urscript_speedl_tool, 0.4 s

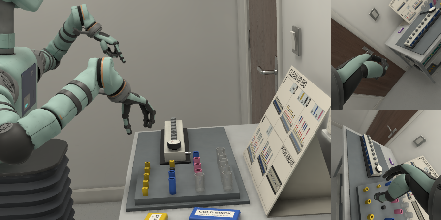R -102 421 1424, 5 100 4, 77 -7 64, 47, tips 13 9 105, 20 68 106, 5 70 105. L -224 337 2018, 4 100 -2, -99 4 16, 0, tips 28 -66 80, 24 -89 104, 5 -34 53. Base. Camera 576, -2 26 97, 100 7 0

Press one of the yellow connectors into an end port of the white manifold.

speedl(in_tool([0.003, 0.034, 0.145, 0.00, 0.00, 0.00]), a=5) # right
rq_move(150) # right
set_thumb([0.001, 0.018, -0.004]) # right
set_index([0.000, -0.011, -0.002]) # right
set_middle([0.000, -0.010, -0.002]) # right
speedl(in_tool([0.184, -0.114, 0.062, 0.08, 0.05, 0.31]), a=5) # left
rq_move(255) # left
set_thumb([0.000, 0.000, 0.000]) # left
set_index([0.000, 0.000, 0.000]) # left
set_middle([0.000, 0.000, 0.000]) # left
set_base([0.000, 0.000, 0.000])
